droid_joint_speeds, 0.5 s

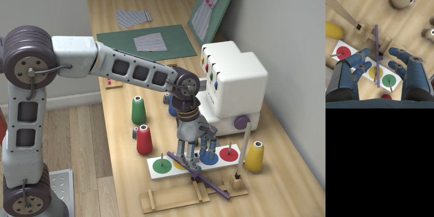R joints -5 9 111 -21 53 163, 814 -26 107, 18 -27 -95, -83 -55 0, 42, tips 18 -29 147, 18 29 147, -18 29 147, -18 -29 147. Torso joints 203. Camera 560 -707 944, 16 73 -66, 98 -21 -1

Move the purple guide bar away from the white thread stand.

[0.00, 0.00, -0.04, 0.01, 0.03, -0.02, 0.66, 0.000, 0.000, 0.000, 0.000, 0.000, 0.000, 0.000, 0.000, 0.000, 0.000, 0.000, 0.000, -0.087]
